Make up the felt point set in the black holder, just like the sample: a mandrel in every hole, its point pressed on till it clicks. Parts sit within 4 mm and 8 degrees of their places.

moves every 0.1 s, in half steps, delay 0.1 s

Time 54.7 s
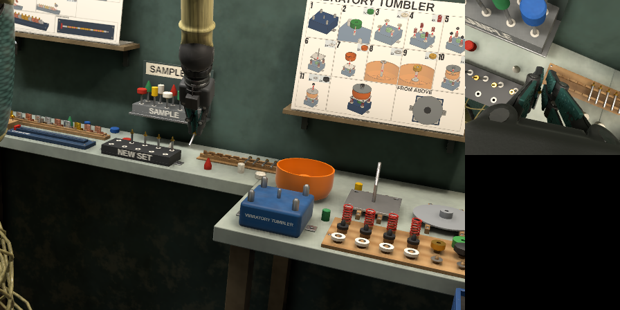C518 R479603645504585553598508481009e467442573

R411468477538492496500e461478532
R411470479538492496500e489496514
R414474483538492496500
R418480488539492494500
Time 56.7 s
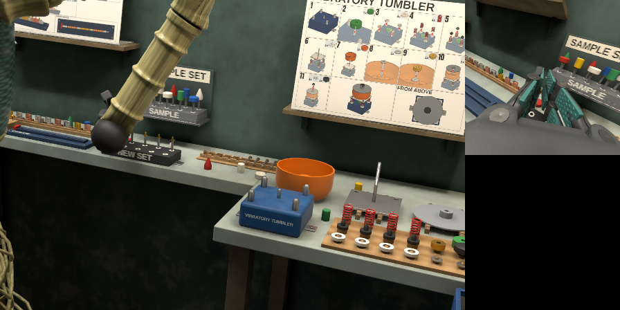C518 R431602652492500600600500508009e490495590

hold
R500502500
R499506502
R499510502
R500510500
R500510500
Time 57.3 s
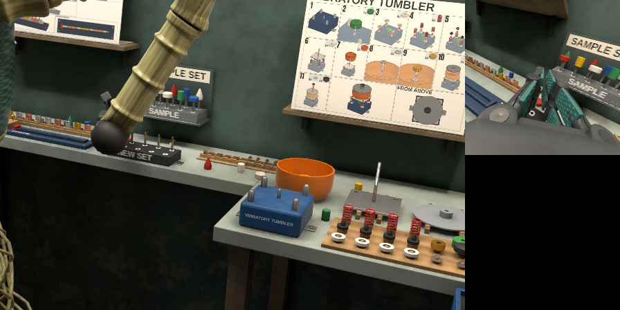C518 R431604652492500600600500508009e490497590

R498510499
R498510499
R500510500
R499510502
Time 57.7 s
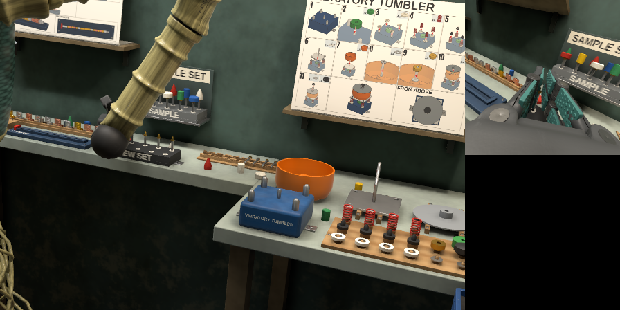C518 R431606652492500600600500508009e491499591

R499510502
R499510502
R500510500
R500510500
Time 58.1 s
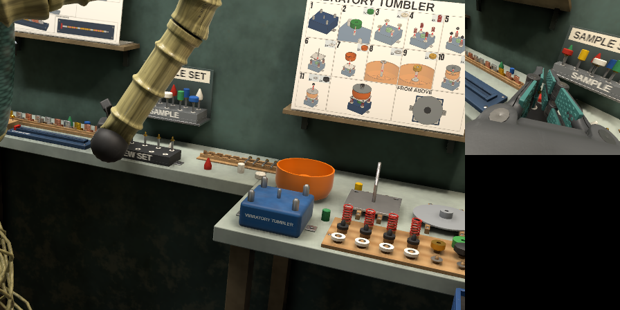C518 R431608652492500600600500508009e491502591

R500510500
R500508500
hold
hold
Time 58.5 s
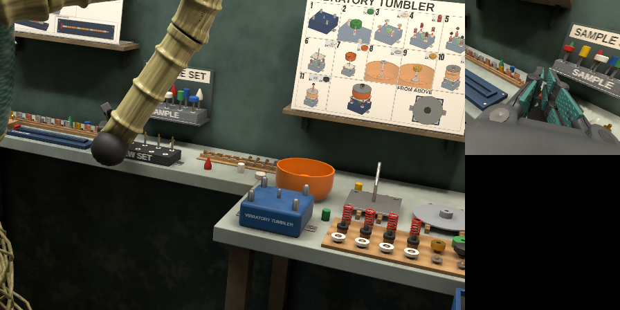C518 R431610652492500600600500508009e491504591

hold
R499500502500500500510
R499500502500500500504
R500496493
R501488477498500499500
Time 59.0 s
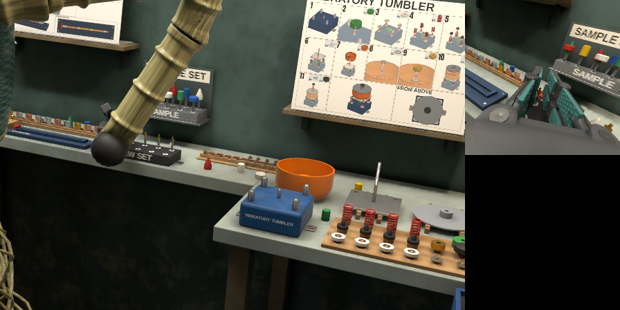C518 R431610652492500600600500508013e491503591

R507484467493502500500
R515486465483508501500
R521486466476514501500
R524486466470516502500
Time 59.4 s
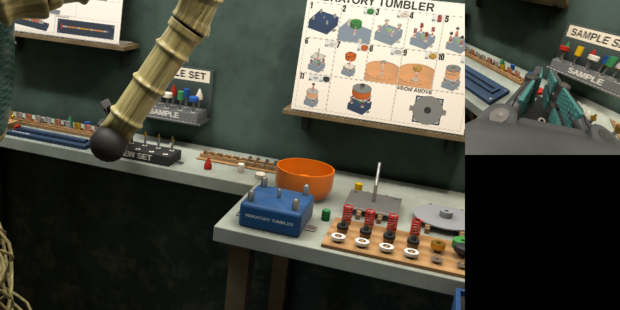C518 R434608645496509600600501504013e491494587

R531486465466516502500
R542488467463516503500
R555492473463516503500
R567496481462514504500e445386489
